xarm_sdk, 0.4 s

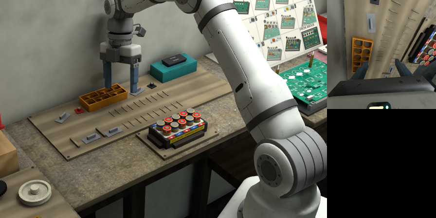R 617 -232 75, -17 23 -96, -98 1 18, 79. Camera -92 792 848, 40 -72 -56, -86 -51 5
arm.set_servo_cartesian([617.1, -232.1, 74.6, 169.5, 12.7, -92.9])
arm.set_gripper_position(607)

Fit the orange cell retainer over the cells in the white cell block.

arm.set_servo_cartesian([670.2, -231.6, 61.2, 179.7, 10.2, -109.8])
